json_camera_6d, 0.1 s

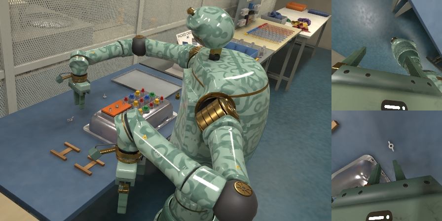R -391 -28 1475, -13 87 48, -67 -43 60, 34. L -111 219 877, -15 87 48, -1 -49 87, 110. Base. Camera 839, 15 -86 -48
{"right": {"position": [-0.391, -0.028, 1.475], "rotation": [-0.733, 0.244, -0.635, -0.668, -0.434, 0.604], "gripper": 0.034}, "left": {"position": [-0.111, 0.219, 0.877], "rotation": [-0.989, -0.124, -0.078, -0.008, -0.486, 0.874], "gripper": 0.110}, "base": [0.000, 0.000, 0.000]}

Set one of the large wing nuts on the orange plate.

{"right": {"position": [-0.425, -0.006, 1.489], "rotation": [-0.771, 0.210, -0.602, -0.620, -0.464, 0.633], "gripper": 0.034}, "left": {"position": [-0.111, 0.219, 0.877], "rotation": [-0.989, -0.123, -0.078, -0.008, -0.487, 0.873], "gripper": 0.110}, "base": [0.000, 0.000, 0.000]}
